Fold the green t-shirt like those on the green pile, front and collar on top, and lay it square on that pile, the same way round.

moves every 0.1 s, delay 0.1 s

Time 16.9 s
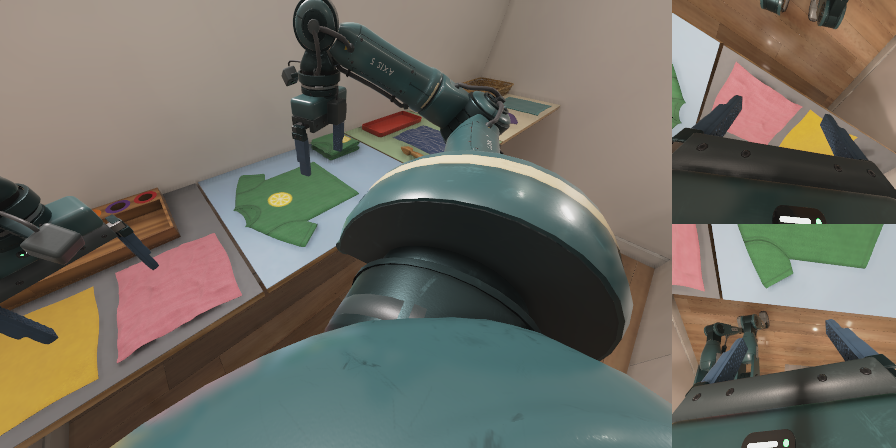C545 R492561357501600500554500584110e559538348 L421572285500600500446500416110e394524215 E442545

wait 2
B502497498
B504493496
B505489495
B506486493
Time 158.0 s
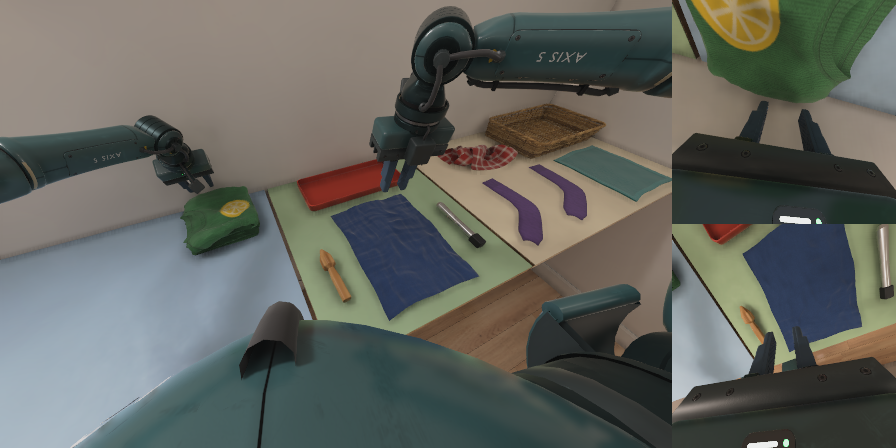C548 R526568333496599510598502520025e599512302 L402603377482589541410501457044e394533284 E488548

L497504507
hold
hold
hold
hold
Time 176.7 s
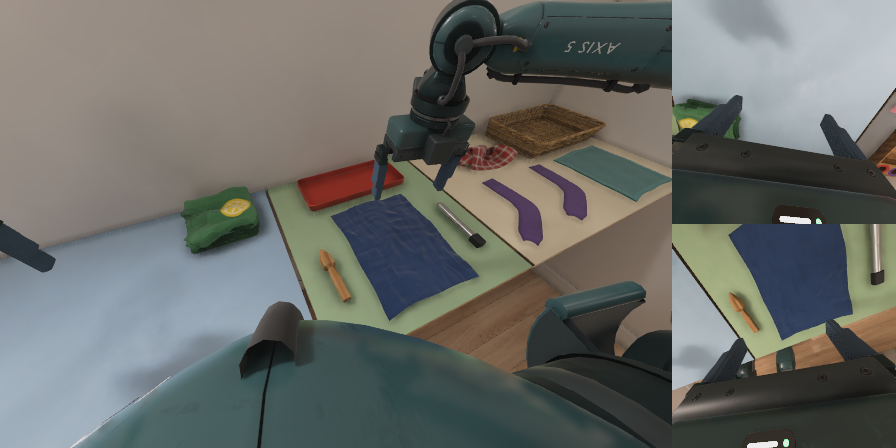C548 R531566327499600503598501521110e602511299 L387566283500600500409500459110e363533214 E488548

done
